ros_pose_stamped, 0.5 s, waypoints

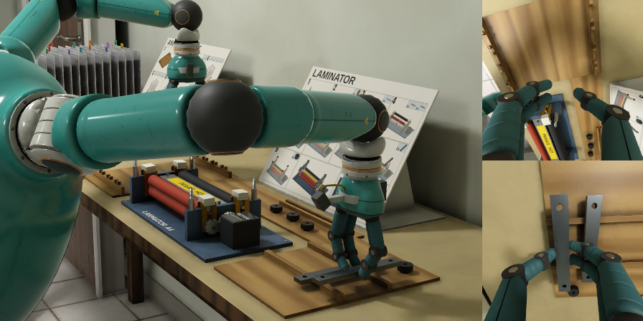R 466 -450 846, 0 1 -100, 0 100 1, 17, tips 0 -17 145, 12 16 146, -12 16 146. L 522 262 953, -1 0 -100, 96 -27 -1, 32, tips 0 25 145, 12 -24 147, -12 -24 147. Base. Camera -274 -1378 1308, 48 84 -24, 87 -50 0
right_pose: {position: {x: 0.4659, y: -0.4495, z: 0.8456}, orientation: {x: 0.000, y: 1.000, z: 0.003, w: 0.000}}
right_gripper: {position: 0.0166}
right_thumb: {thumb_x: 0.0000, thumb_y: -0.0174, thumb_z: 0.1450}
right_index: {index_x: 0.0115, index_y: 0.0163, index_z: 0.1464}
right_middle: {middle_x: -0.0115, middle_y: 0.0162, middle_z: 0.1462}
left_pose: {position: {x: 0.5218, y: 0.2619, z: 0.9528}, orientation: {x: -0.798, y: -0.603, z: 0.003, w: 0.003}}
left_gripper: {position: 0.0322}
left_thumb: {thumb_x: 0.0000, thumb_y: 0.0253, thumb_z: 0.1454}
left_index: {index_x: 0.0115, index_y: -0.0240, index_z: 0.1467}
left_middle: {middle_x: -0.0115, middle_y: -0.0240, middle_z: 0.1465}
base: {forward: 0.0000, left: 0.0000, turn_left: 0.000}

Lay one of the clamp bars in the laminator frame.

right_pose: {position: {x: 0.4486, y: -0.3590, z: 0.8956}, orientation: {x: 0.000, y: 1.000, z: 0.002, w: 0.000}}
right_gripper: {position: 0.0017}
right_thumb: {thumb_x: 0.0000, thumb_y: -0.0052, thumb_z: 0.1400}
right_index: {index_x: 0.0115, index_y: 0.0045, index_z: 0.1425}
right_middle: {middle_x: -0.0115, middle_y: 0.0043, middle_z: 0.1423}
left_pose: {position: {x: 0.5219, y: 0.2621, z: 0.9530}, orientation: {x: -0.799, y: -0.601, z: 0.003, w: 0.003}}
left_gripper: {position: 0.0320}
left_thumb: {thumb_x: 0.0000, thumb_y: 0.0254, thumb_z: 0.1454}
left_index: {index_x: 0.0115, index_y: -0.0233, index_z: 0.1466}
left_middle: {middle_x: -0.0115, middle_y: -0.0233, middle_z: 0.1464}
base: {forward: 0.0000, left: 0.0002, turn_left: 0.000}
